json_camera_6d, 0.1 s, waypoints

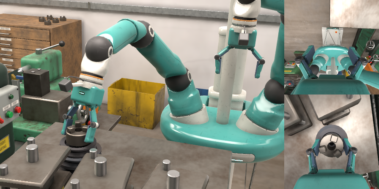R -170 106 928, -24 97 -3, -86 -20 46, 65. L 271 -55 1002, -4 94 34, -96 -13 25, 96. Camera 510, 4 -94 -34
{"right": {"position": [-0.170, 0.106, 0.928], "rotation": [-0.442, -0.132, -0.887, -0.864, -0.201, 0.461], "gripper": 0.065}, "left": {"position": [0.271, -0.055, 1.002], "rotation": [-0.278, 0.316, -0.907, -0.960, -0.130, 0.249], "gripper": 0.096}}

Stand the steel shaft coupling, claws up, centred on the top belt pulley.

{"right": {"position": [-0.170, 0.108, 0.929], "rotation": [-0.437, -0.129, -0.890, -0.868, -0.199, 0.455], "gripper": 0.096}, "left": {"position": [0.271, -0.056, 1.003], "rotation": [-0.278, 0.315, -0.907, -0.960, -0.131, 0.249], "gripper": 0.096}}
